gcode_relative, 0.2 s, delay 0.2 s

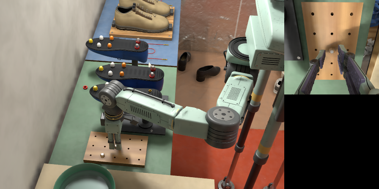R 660 214 814, 0 0 -100, -1 100 0, 30. Base. Camera 467 1027 1869, 9 -71 -70, -99 -12 0

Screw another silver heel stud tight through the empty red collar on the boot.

G91 G1 X0.4 Y-0.2 Z-4.4
